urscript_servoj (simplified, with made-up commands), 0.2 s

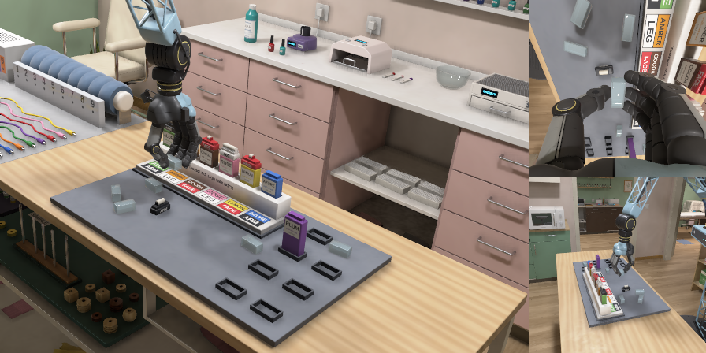R joints -15 44 12 107 -19 29 20, 656 264 999, 4 1 -100, 94 34 4, 19, tips 0 -22 175, 30 19 178, 0 20 178, -30 20 178. Torso joints 679. Camera 172 -1129 1692, 43 79 -44, 89 -44 8
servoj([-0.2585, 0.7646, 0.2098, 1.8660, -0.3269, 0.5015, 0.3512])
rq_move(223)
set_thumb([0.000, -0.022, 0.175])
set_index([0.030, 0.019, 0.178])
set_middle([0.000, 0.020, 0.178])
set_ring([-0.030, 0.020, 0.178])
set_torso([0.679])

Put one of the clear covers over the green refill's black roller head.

servoj([-0.3024, 0.7631, 0.2296, 1.7775, -0.3065, 0.5888, 0.3632])
rq_move(247)
set_thumb([0.000, -0.012, 0.171])
set_index([0.030, 0.014, 0.176])
set_middle([0.000, 0.014, 0.176])
set_ring([-0.030, 0.015, 0.177])
